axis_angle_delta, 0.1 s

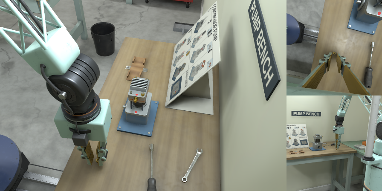R 821 -55 47, 0 0 -100, 99 11 0, 22. Base. Camera 1027 -374 725, -12 67 -74, 98 20 2

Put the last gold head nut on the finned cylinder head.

position: -0.1 0.0 -0.9; rotation: 0.04 -0.06 1.00 0.5
